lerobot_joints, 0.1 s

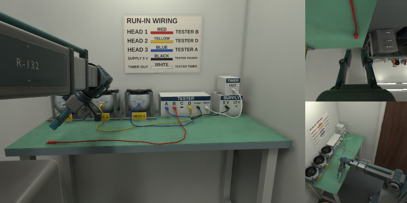R joints 7 81 75 75 45 -89 -101, 647 84 76, 0 71 -71, -100 0 0, 27. Torso joints 591. Base. Camera -69 -225 313, 97 -5 -22, -5 -100 -1
{"j1.pos": 7.4, "j2.pos": 81.1, "j3.pos": 74.9, "j4.pos": 74.9, "j5.pos": 44.7, "j6.pos": -89.0, "j7.pos": -101.5, "grip.pos": 28, "t1.pos": 590.8, "forward.pos": 0.0, "left.pos": 0.0, "turn_left.pos": 0.0}

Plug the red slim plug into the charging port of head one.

{"j1.pos": 6.4, "j2.pos": 78.6, "j3.pos": 76.0, "j4.pos": 76.0, "j5.pos": 44.9, "j6.pos": -86.5, "j7.pos": -102.5, "grip.pos": 28, "t1.pos": 590.7, "forward.pos": 0.2, "left.pos": 0.0, "turn_left.pos": 0.0}
